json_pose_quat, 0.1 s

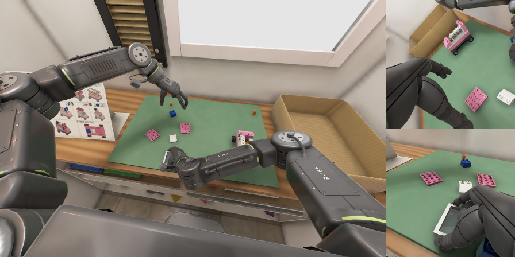R 351 158 23, -3 61 -79, 100 7 1, 38, tips 13 8 105, 13 82 106, 5 36 60, -8 34 53, -18 33 48. L 521 154 182, 0 0 -100, 0 100 0, 81, tips 13 10 103, 20 -88 105, 5 -89 105, -8 -34 55, -18 -33 50. Base. Head 8 51. Camera 129 13 537, 62 9 -78, 15 -99 0
{"right": {"position": [0.351, 0.158, 0.023], "rotation": [0.231, -0.646, -0.693, -0.221], "gripper": 0.038, "thumb": [0.013, 0.008, 0.105], "index": [0.013, 0.082, 0.106], "middle": [0.005, 0.036, 0.060], "ring": [-0.008, 0.034, 0.053], "little": [-0.018, 0.033, 0.048]}, "left": {"position": [0.521, 0.154, 0.182], "rotation": [0.001, 0.000, -1.000, 0.001], "gripper": 0.081, "thumb": [0.013, 0.010, 0.103], "index": [0.020, -0.088, 0.105], "middle": [0.005, -0.089, 0.105], "ring": [-0.008, -0.034, 0.055], "little": [-0.018, -0.033, 0.050]}, "base": [0.000, 0.000, 0.000], "head": [0.148, 0.895]}

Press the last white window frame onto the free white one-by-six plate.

{"right": {"position": [0.351, 0.158, 0.037], "gripper": 0.024, "thumb": [0.013, 0.015, 0.105], "index": [0.013, 0.076, 0.107], "middle": [0.005, 0.036, 0.057], "ring": [-0.008, 0.034, 0.051], "little": [-0.017, 0.033, 0.047]}, "left": {"rotation": [0.001, 0.000, -1.000, 0.000], "thumb": [0.013, 0.010, 0.104], "index": [0.020, -0.089, 0.105], "middle": [0.005, -0.089, 0.106], "ring": [-0.008, -0.034, 0.056], "little": [-0.017, -0.033, 0.050]}, "head": [0.146, 0.895]}
